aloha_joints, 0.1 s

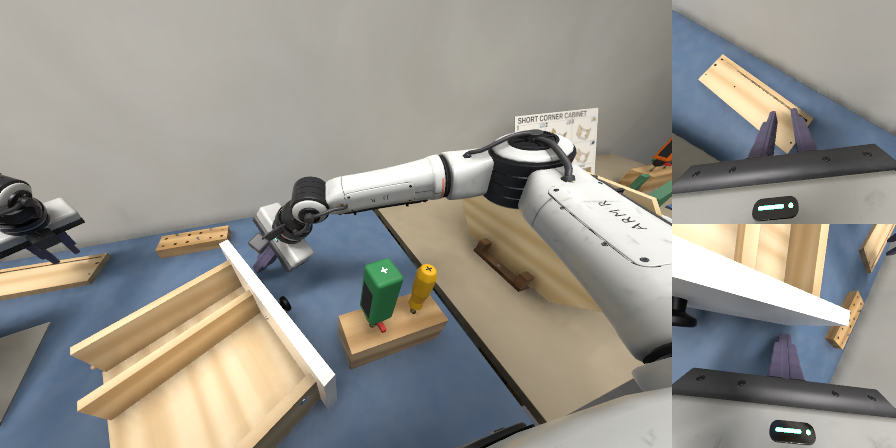R joints 95 24 -105 95 -99 44 137, 538 40 51, 32 47 -83, 78 37 51, 0. L joints 90 40 -97 50 -114 65 -121, 706 489 71, 42 37 -83, 67 -75 0, 26. Torso joints 290. Base. Camera 151 -26 469, 73 -23 -64, -30 -95 0
[1.570, 0.696, -1.691, 0.869, -1.996, 1.136, -2.108, 0.21, 1.654, 0.416, -1.832, 1.664, -1.721, 0.767, 2.387, 0.00, 0.290, 0.000, 0.000, 0.000]

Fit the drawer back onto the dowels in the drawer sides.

[1.561, 0.694, -1.691, 0.866, -1.997, 1.128, -2.105, 0.21, 1.654, 0.415, -1.832, 1.664, -1.721, 0.767, 2.386, 0.00, 0.289, 0.000, 0.000, 0.000]
